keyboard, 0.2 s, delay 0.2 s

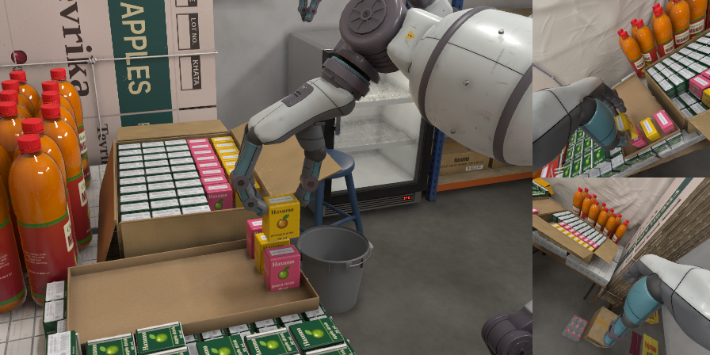R 171 195 1429, 0 100 0, -96 0 -26, 119, tips 21 -14 152, 30 130 154, 6 130 155. L 19 336 685, -2 100 0, 96 2 29, 42, tips 22 -27 153, 34 -89 154, 9 -89 155. Base. Camera 622, 0 41 91, 100 0 0

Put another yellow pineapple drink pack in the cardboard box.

L> a15 w39 x15
